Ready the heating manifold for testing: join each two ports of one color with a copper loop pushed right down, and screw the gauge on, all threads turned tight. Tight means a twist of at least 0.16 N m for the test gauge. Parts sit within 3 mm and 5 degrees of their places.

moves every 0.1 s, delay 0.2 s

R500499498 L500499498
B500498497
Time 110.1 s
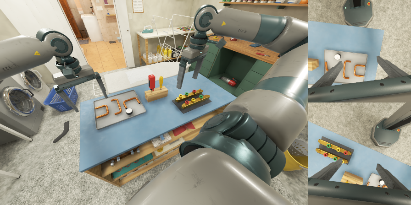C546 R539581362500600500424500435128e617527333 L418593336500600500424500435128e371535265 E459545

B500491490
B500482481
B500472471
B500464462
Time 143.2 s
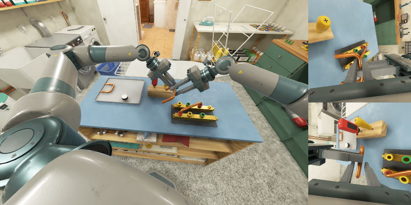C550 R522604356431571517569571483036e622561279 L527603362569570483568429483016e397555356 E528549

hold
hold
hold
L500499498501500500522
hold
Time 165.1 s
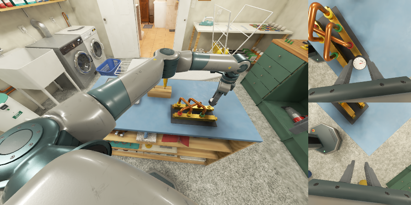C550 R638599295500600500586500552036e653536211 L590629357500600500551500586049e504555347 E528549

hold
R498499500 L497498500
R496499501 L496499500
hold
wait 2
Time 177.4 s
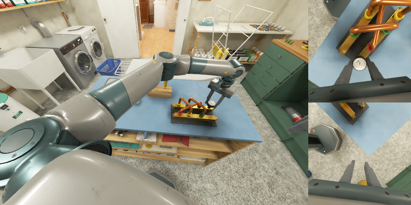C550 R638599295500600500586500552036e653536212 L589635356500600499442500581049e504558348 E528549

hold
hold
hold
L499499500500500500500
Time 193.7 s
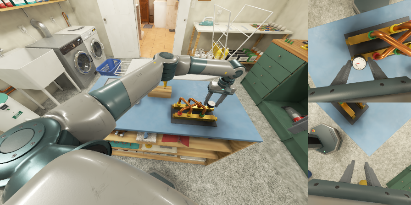C550 R638599295500600500586500552036e653536211 L589635357500600500401500511061e504559348 E528549

L499499500500428500500
L498499500500428500500
L498498500500428500500
L498498499501429500500
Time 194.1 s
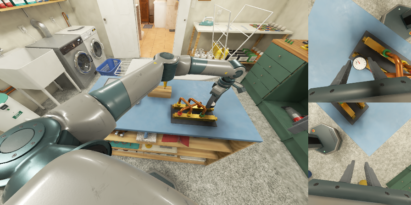C550 R638599295500600500586500552036e653536211 L589636357500600500425500433061e504559347 E528549

L498498499501429500500
L498499499501428499500
L499499499500428499500
L498499500500428499500
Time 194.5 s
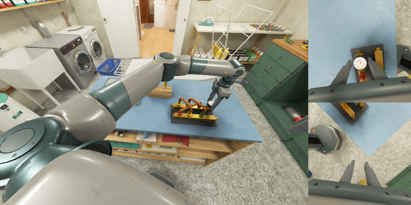C550 R638599295500600500586500552036e653536211 L589635357499600500499500400061e504559347 E528549

L499499499500428500500
L498499499500428500500
L499499499500428500500
L498499499500428500500
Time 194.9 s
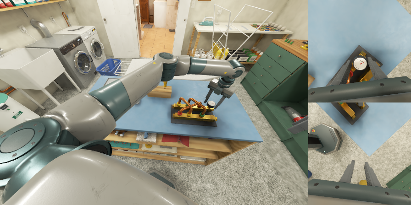C550 R638599295500600500586500552036e653536211 L589635357500600500574500433061e504559348 E528549

L498499500500428500500
L498499499500429500500
L498499500500443500500
L498499499500465500500
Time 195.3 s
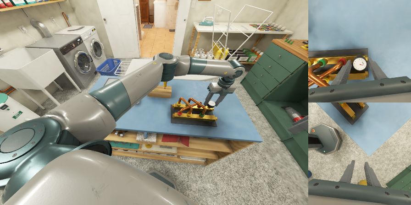C550 R638599295500600500586500552036e653536211 L589635356500600500599500510061e504559347 E528549

hold
hold
hold
hold
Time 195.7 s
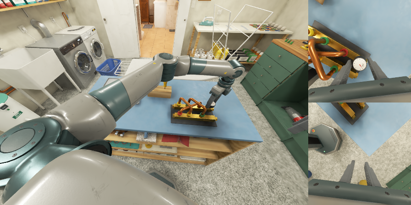C550 R638599295500600500586500552036e653536211 L589635357500600500582500557061e504559348 E528549

L499498499500500500460
L499498499500500500460
L499498500500500500460
L499498499500500500490
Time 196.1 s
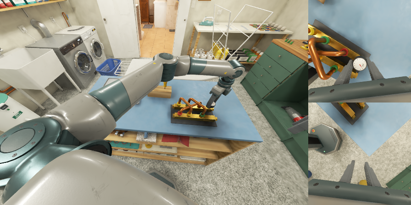C550 R638599295500600500586500552036e653536211 L589635356500600500582500558049e504559347 E528549

L499499499500505500490
L499499500500524500490
L499499499500544500500
L498499499500559500500
L498499499500564500500
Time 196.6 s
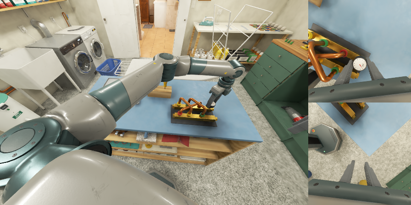C550 R638599295500600500586500552036e653536211 L589636357500600500589500545049e504559347 E528549

L498499499500566500500
L498499499500566500500
L498499499500566500500
L497499499500566500500
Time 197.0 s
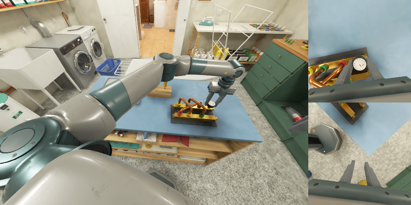C550 R638599295500600500586500552036e653536211 L589636356500600500597500474049e504559347 E528549

L497499499500566500500
L497499499500566500500
L497499500500566500500
L497499500500566500500
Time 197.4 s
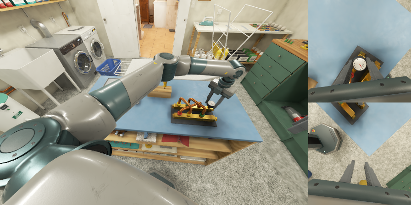C550 R638599295500600500586500552036e653536211 L589636356500600500551500414049e504559347 E528549

L496499500500566500500
L496499501500566500500
L496499501500566500500
L496499501500566500500
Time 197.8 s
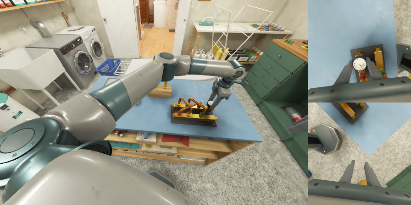C550 R638599295500600500586500552036e653536211 L589636356500600500477500403049e504559347 E528549

L497499501500566500500
L497499502500566500500
L497499502500566500500
L497499502500566500500
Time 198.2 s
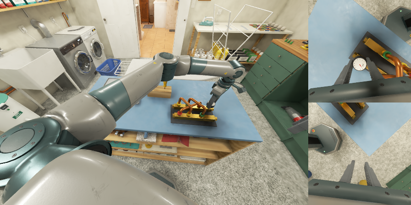C550 R638599295500600500586500552036e653536212 L589636356500600500416500446049e504559348 E528549

L497499502500566500500
L497499502500564500500
L498499502500557500500
L498499502500549500500
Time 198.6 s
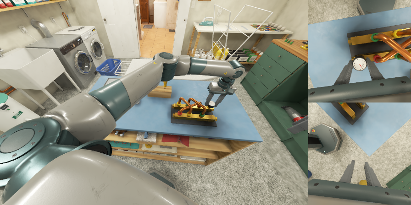C550 R638599295500600500586500552036e653536212 L589636356500600500402500521049e504559348 E528549

L498499502501538500500
L498499502501529500500
L499499502501518500500
hold
